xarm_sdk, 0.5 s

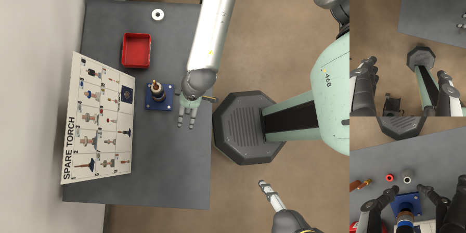R 486 -88 86, 0 -1 -100, 25 97 -1, 38, tips 0 -28 145, 23 102 130, 0 27 147, -23 102 129. L 339 277 345, 0 0 -100, 0 -100 0, 126, tips 0 76 145, 23 -74 147, 0 -74 147, -23 -74 147. Base. Camera 556 78 880, -1 -14 -99, -100 9 0
right.set_servo_cartesian([485.7, -87.6, 85.6, -179.6, -0.2, 165.7])
right.set_gripper_position(255)
right.move_thumb(0.0, -28.3, 145.4)
right.move_index(23.0, 101.8, 129.8)
right.move_middle(0.0, 27.2, 146.7)
right.move_ring(-23.0, 102.4, 129.0)
left.set_servo_cartesian([338.7, 276.7, 344.8, 180.0, 0.1, 0.0])
left.set_gripper_position(850)
left.move_thumb(0.0, 75.7, 144.9)
left.move_index(23.0, -74.1, 146.5)
left.move_middle(0.0, -74.1, 146.5)
left.move_ring(-23.0, -74.1, 146.5)
base.move(0.0, 0.0, 0.0)

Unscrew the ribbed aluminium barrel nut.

right.set_servo_cartesian([510.4, -90.3, 116.7, -179.6, -0.1, 144.8])
right.set_gripper_position(321)
right.move_thumb(0.0, -33.6, 145.3)
right.move_index(23.0, 102.5, 129.1)
right.move_middle(0.0, 32.2, 146.7)
right.move_ring(-23.0, 102.0, 129.1)
left.set_servo_cartesian([338.8, 276.7, 344.8, 180.0, 0.1, 0.0])
base.move(0.1, 0.1, 0.0)
